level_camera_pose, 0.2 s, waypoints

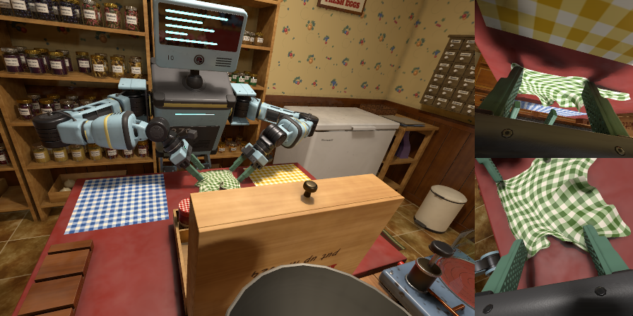R -89 432 715, 67 74 7, 10 0 -99, 66. L 46 451 761, -63 73 -27, 40 0 -92, 69. Base. Camera 468, 5 45 89, 99 -11 0
R478608429567574507510500401066 L511613440437573473540500408069 B500500500

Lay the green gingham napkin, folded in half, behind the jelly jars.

R478612429567574508510501401066 L512615441438574474539500408070
